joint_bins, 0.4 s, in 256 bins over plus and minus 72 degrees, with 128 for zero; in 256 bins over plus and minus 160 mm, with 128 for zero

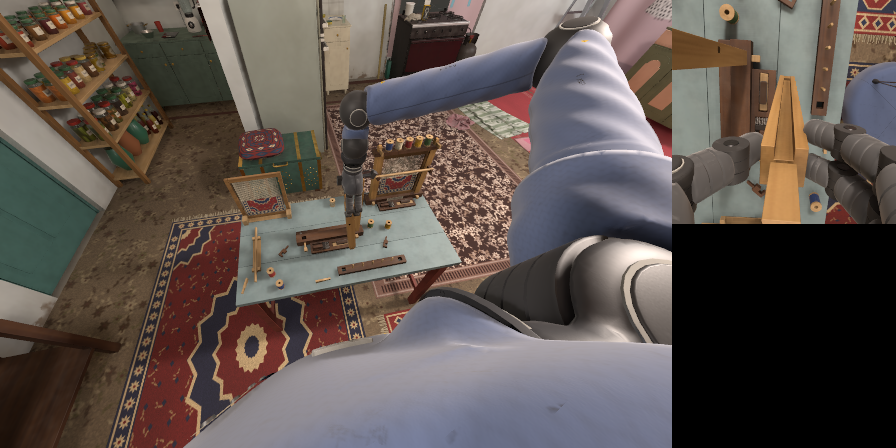R joints 99 54 -113 123 -74 -4 -11, 611 -303 358, 0 1 -100, -98 21 0, 27, tips 0 -25 176, 15 24 177, -15 24 177. Torso joints 914. Base. Head -23 53. Camera 122 -40 1000, 54 -23 -81, -40 -92 0

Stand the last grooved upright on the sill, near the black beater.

127 110 132 113 132 135 131 21 128 128 128 128 128 128 128 128 128 130 128 128 128 128 128
